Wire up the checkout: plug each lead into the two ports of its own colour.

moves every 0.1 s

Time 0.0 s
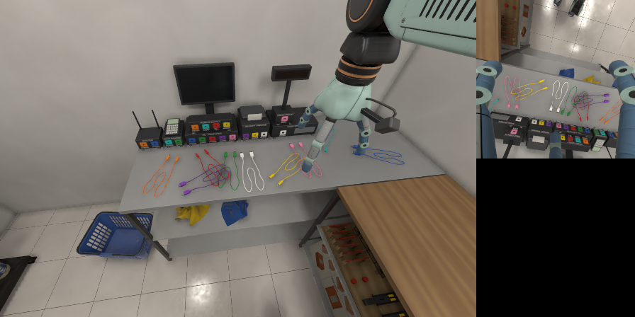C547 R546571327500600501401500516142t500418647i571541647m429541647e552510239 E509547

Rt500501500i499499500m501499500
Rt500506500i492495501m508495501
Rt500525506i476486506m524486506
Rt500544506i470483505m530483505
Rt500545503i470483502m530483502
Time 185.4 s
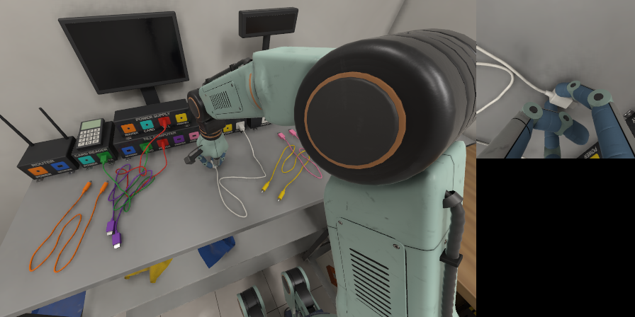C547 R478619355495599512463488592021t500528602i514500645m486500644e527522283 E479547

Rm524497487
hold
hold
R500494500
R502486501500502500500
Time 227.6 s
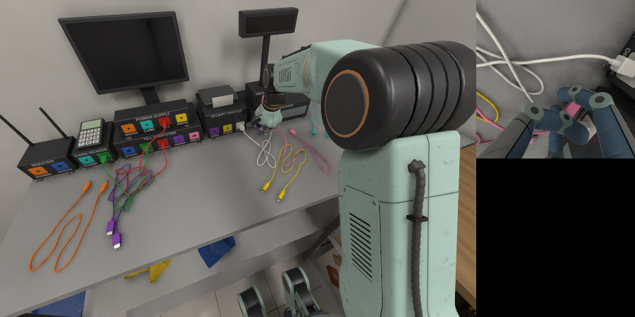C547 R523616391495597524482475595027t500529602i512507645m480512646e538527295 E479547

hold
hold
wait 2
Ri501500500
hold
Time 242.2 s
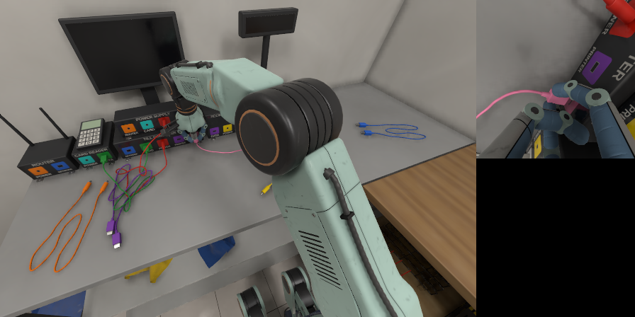C547 R458612380495597523473476593022t500529602i513496643m485499644e513537298 E479547

R498500504503500501500
R498500503502500501500
hold
hold
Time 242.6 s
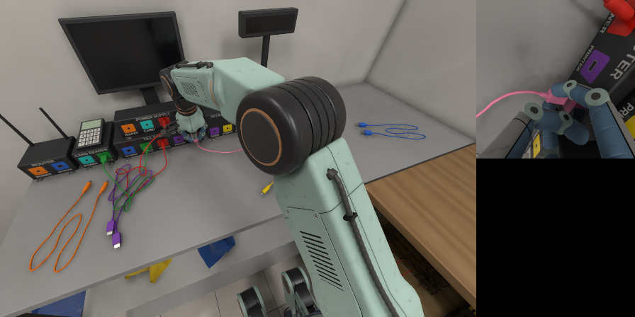C547 R458612381494597525473474593022t500528602i512495643m485498644e514537297 E479547

R498501503502500501500
R497501504503500501500
R496501504503500501500
R496501504503500501500
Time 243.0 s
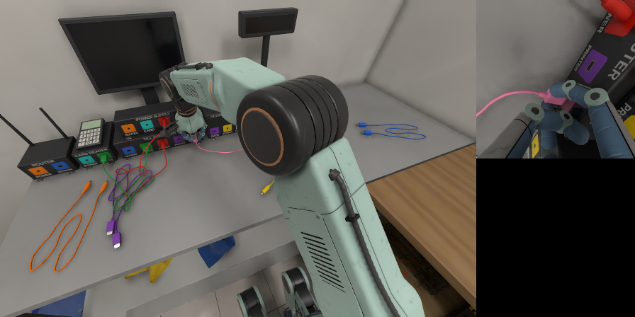C547 R457612381493596528473471592023t500529602i512494642m484495643e514536297 E479547

R497499504
R499498505502500501500
R500501505
R500504505502500501500
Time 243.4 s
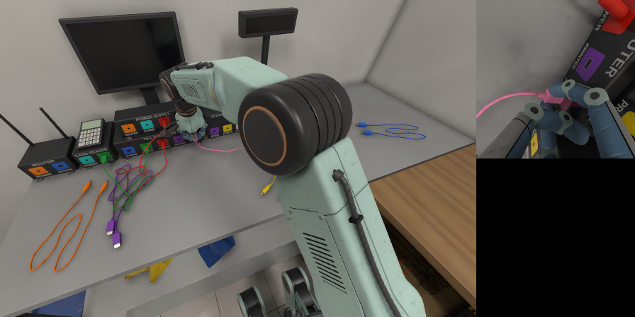C547 R458612382492595530474469591023t500529602i512493641m484495643e514535296 E479547

R498505505
R497504504
R496502504502500501500
R496499505
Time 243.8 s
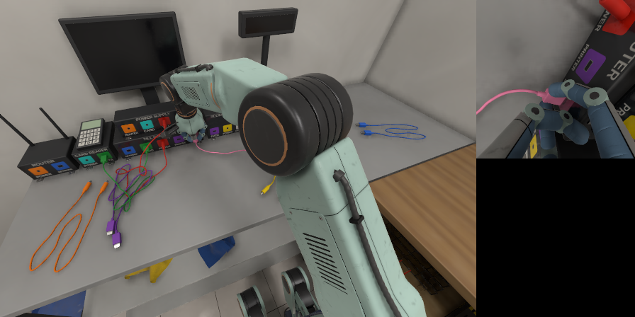C547 R457612382492594532474467591024t500528602i512492641m484493642e514535296 E479547

R497497505502500501500
R499498506
R500500506502499501500
R500503506
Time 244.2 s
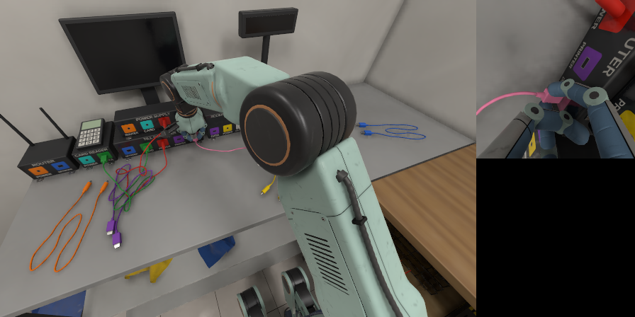C547 R457611383491594534474465590024t500529602i512491641m485493642e515534295 E479547

R498504505
hold
hold
R498501505
hold
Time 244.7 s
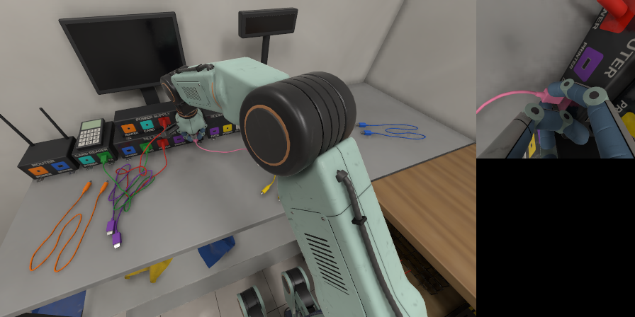C547 R457612383491594534474465590024t500528602i512491641m484493642e515535296 E479547

hold
hold
R497502504
hold
R498501504
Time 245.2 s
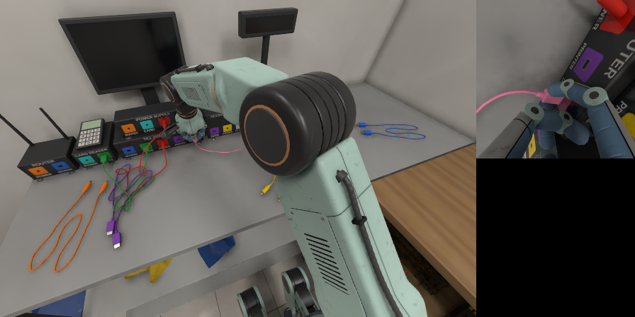C547 R457612383491594534474465590024t500529602i512491641m484493642e515535295 E479547

R499499505
R500501506
R500504506501500501500
R498506505
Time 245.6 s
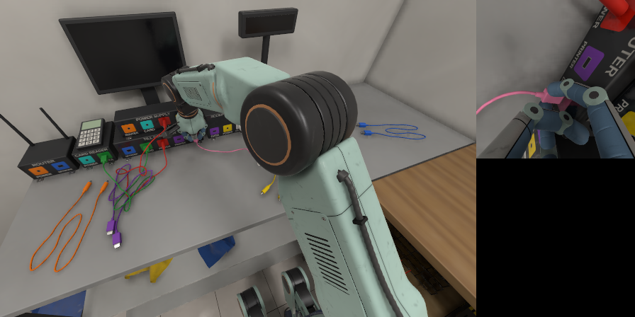C547 R457612383490594534474465590025t500528602i512490640m484493642e515534296 E479547

R497505505
R496503505501500500500
R496500505
R497498505502500501500
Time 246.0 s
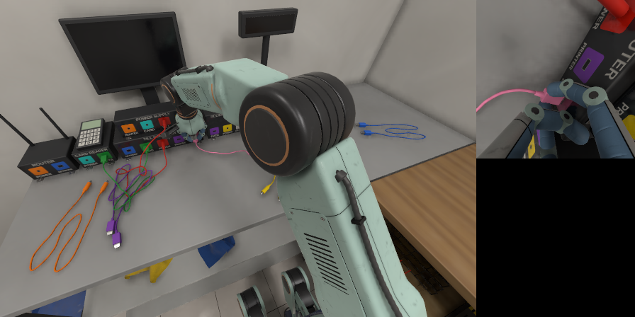C547 R457612383491593535474464590025t500529602i512490640m484492642e515535296 E479547

R499497505
R500500505
R500503505
R499504504
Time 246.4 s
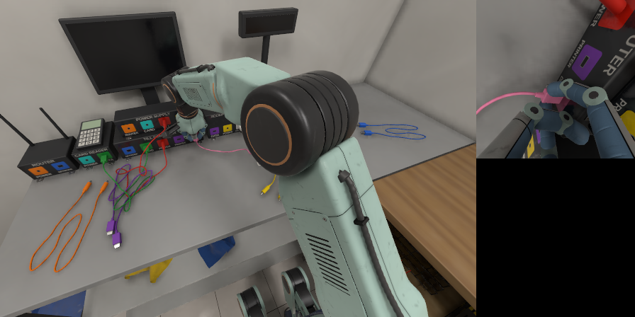C547 R457612384490593535474463589024t500529602i512490640m484493642e515534295 E479547

R497503503
hold
R498501504
hold
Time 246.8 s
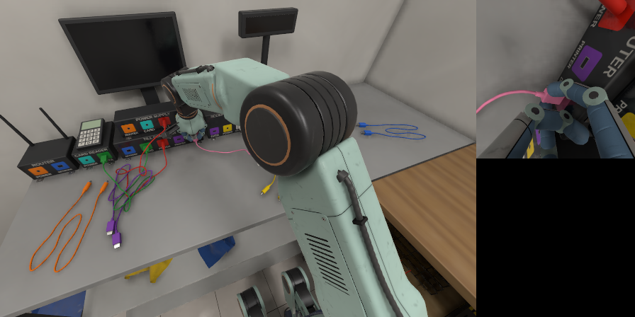C547 R457612384490593535474463589024t500528602i512490640m484493642e515534295 E479547

hold
R499501502
R500501500
R501501498
R501501497
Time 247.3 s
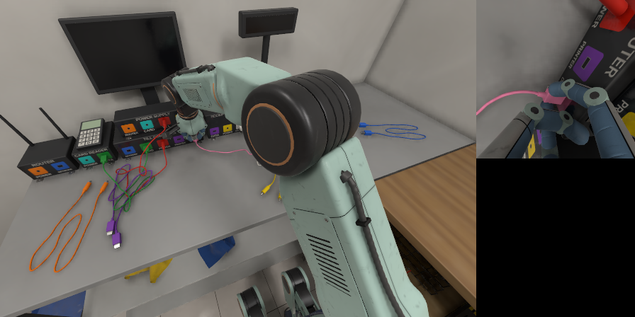C547 R457612383490593536474463589023t500529602i512493641m485496643e516533294 E479547

R501501497
R501501497
hold
R500501499
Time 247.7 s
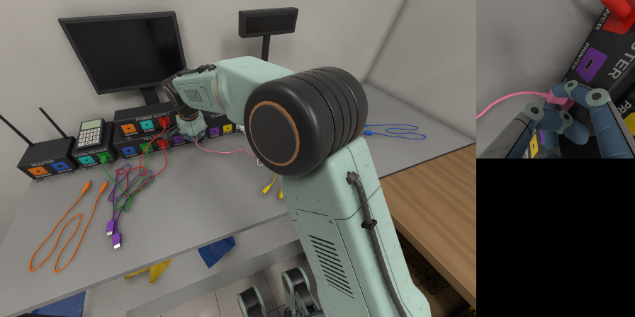C547 R458612382490593536474463589021t500528602i513497643m485500644e516532293 E479547

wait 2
Ri496503497m506502496
Ri512507498m488507498
hold
Ri512506497m488506497
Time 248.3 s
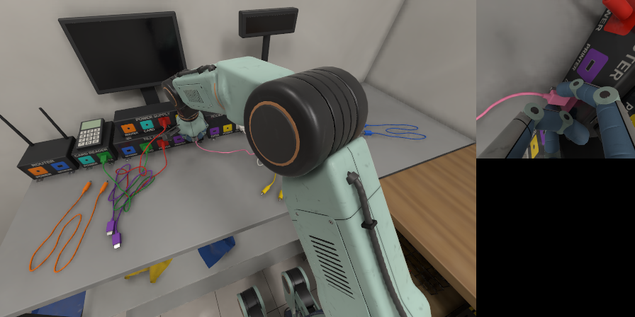C547 R458613381490593536474463589027t500529602i517500641m481503643e516532293 E479547

Ri510509502m493507501
Ri502507504m500505503
Ri498506506m504504505
Ri489507504m505501503
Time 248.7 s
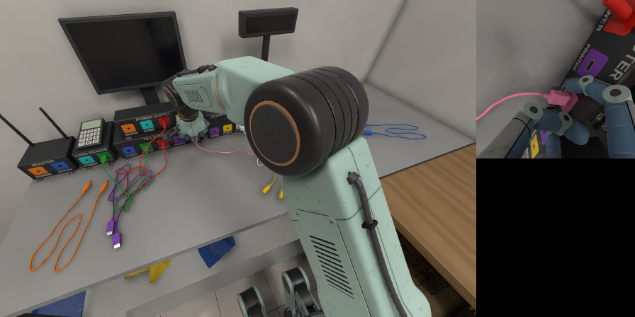C547 R458613381490593536474463589040t500529602i526507644m474511645e516532293 E479547

Ri484510503
Ri483513502
Ri489515502m501500500
Ri500516501m501500500
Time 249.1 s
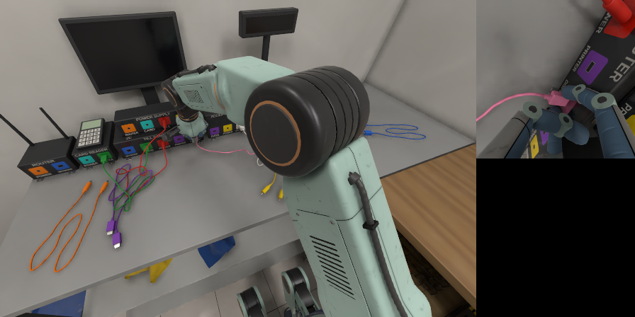C547 R458613381490593536474463589031t500529602i513511648m477511646e516532293 E479547

R501499502i509515499
R502494499500500500500i511509497
R502487494500497500500i513505497
R501482484499488500500i515502496
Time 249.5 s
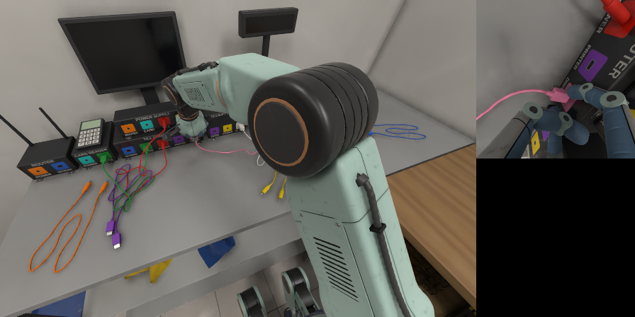C547 R458610379489593536471462588038t500529602i521517645m478511646e518530291 E479547

R501480474498479500500i511496499
R501481469498473499500i500496502
R499484469497469499500i494497503m501501500
R497487470497467498500i492498503m501501501
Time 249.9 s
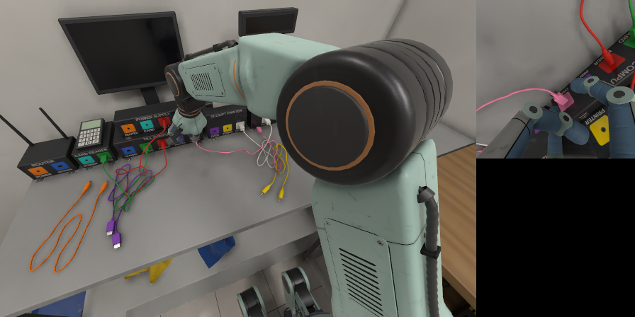C547 R458602367478594527440465572040t500528602i528513645m478512646e524523284 E479547

R497488469497467498500i494499501
R494490469498467498500
R491492469498467498500
R488493470498467498500
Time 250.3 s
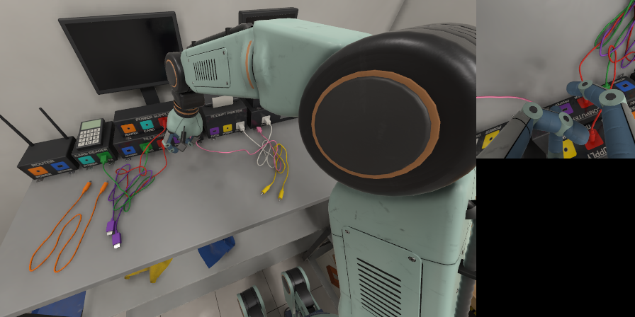C547 R455598353472595512412469535036t500529602i522512646m479512647e527520280 E479547

R486494471499467497500
R484496472499467497500
R482497472499467498500
R480497473500467498500
